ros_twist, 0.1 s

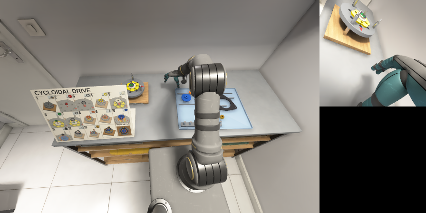R 565 16 100, 1 0 -100, 64 77 0, 81, tips 13 -9 104, 20 86 105, 5 88 105. Base. Head -6 57. Camera 10 152 691, 55 -6 -83, -10 -99 0

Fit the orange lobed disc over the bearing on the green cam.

twist: {linear: {x: -0.020, y: -0.221, z: -0.061}, angular: {x: 0.00, y: -0.01, z: 0.36}}
gripper: {position: 0.081}
thumb: {thumb_x: 0.000, thumb_y: 0.000, thumb_z: 0.000}
index: {index_x: 0.000, index_y: 0.000, index_z: 0.000}
middle: {middle_x: 0.000, middle_y: 0.000, middle_z: 0.000}
cmd_vel: {linear: {x: 0.000, y: 0.000}, angular: {z: 0.00}}
head: {pan: 0.00, tilt: 0.00}
